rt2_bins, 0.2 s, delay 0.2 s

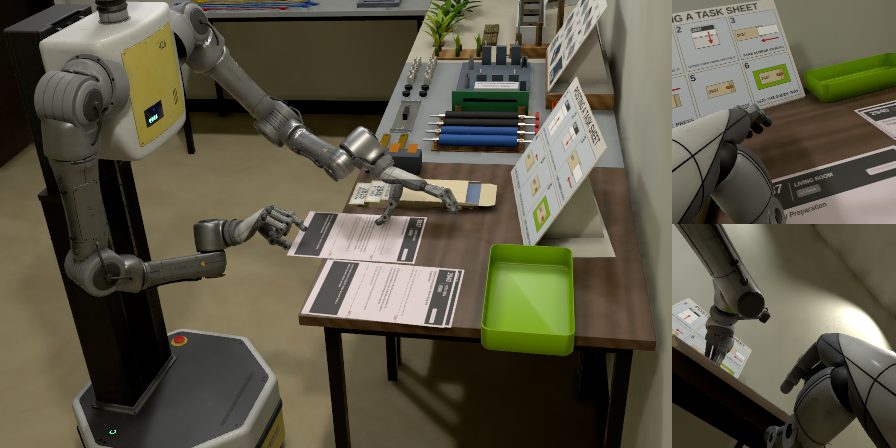R 397 51 6, 92 -5 -40, 40 -2 92, 26, tips 14 21 134, 16 80 135, 7 47 81, -11 43 71. L 664 146 14, 21 -40 -89, -98 -15 -16, 104, tips 6 40 114, 25 -143 112, 6 -143 112, -11 -143 108. Base. Camera 1047 -1528 1000, -29 82 -49, 95 29 -7

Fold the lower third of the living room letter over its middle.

0 133 128 147 128 132 129 192 128 128 128 128 128 128 128 128 128 128 128 128 128 128 128 128 128 128 0 128 128 128 128 128 128 128 128 128 128 128 128 128 128 128
